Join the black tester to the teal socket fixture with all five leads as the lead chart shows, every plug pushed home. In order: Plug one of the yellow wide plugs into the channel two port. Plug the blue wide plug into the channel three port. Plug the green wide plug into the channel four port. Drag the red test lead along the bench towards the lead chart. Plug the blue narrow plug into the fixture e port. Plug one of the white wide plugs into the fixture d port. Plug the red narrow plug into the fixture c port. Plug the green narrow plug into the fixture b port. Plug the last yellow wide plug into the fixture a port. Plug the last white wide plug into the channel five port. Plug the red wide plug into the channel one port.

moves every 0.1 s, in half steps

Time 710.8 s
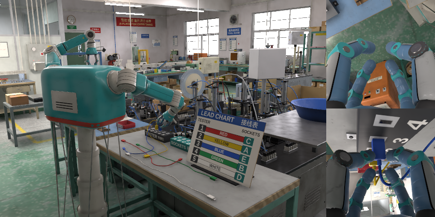C512 R493630735444575535417448479024t500481623i519500623m500519623r481500623e511567649 L372526771501600500585499447024t500519623i519500623m500481623r481500623e312505746

R498438477495500493500e542454473
R482424466489500488500e550434470
R470418452485500484500e546426471
R466424441480500480500e538420472 L497496497
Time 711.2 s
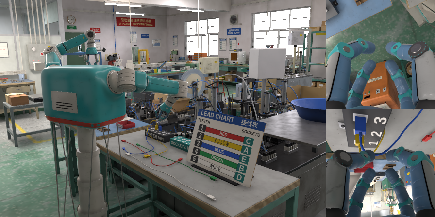C512 R490614727452583528412455484024t500481623i519500623m500519623r481500623e521554642 L372526771501600500585499447024t500519623i519500623m500481623r481500623e312505746

R481442425480500477500e533422468
R498466408478500476500
R514486401480500477500
R526500400482500479500
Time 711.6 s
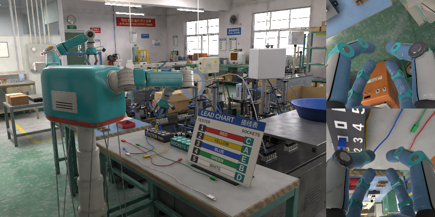C512 R491609706469594515405470490024t500481623i519500623m500519623r481500623e528540633 L372526771501600500585499447024t500519623i519500623m500481623r481500623e312505746

R530506402480500480500
R530508402480500480500
R529508400482500479500
R529506400482502479500e511470451
